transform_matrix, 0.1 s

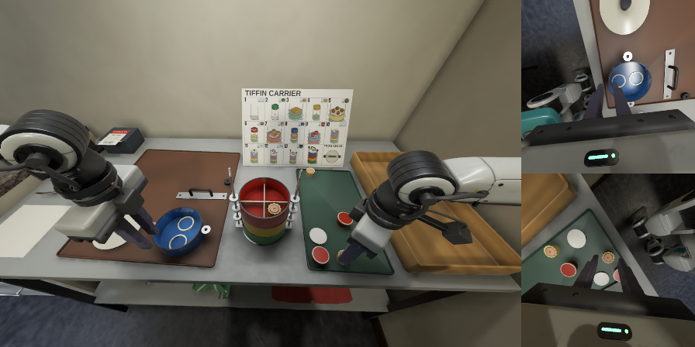R 319 -221 66, 0 0 -100, -70 71 0, 47. L 327 254 123, 0 0 -100, 100 -6 0, 22. Base. Head 0 45. Camera 151 0 503, 71 0 -71, 0 -100 0
right matrix: -0.710 -0.704 -0.003 0.319 -0.704 0.710 0.001 -0.221 0.002 0.003 -1.000 0.066; gripper: 0.047
left matrix: 0.063 0.998 -0.001 0.327 0.998 -0.063 -0.004 0.254 -0.004 -0.001 -1.000 0.123; gripper: 0.022
base: 0.000 0.000 0.000
head: -0.001 0.786

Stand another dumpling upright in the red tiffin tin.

right matrix: -0.711 -0.703 -0.004 0.319 -0.703 0.711 0.001 -0.221 0.003 0.003 -1.000 0.063
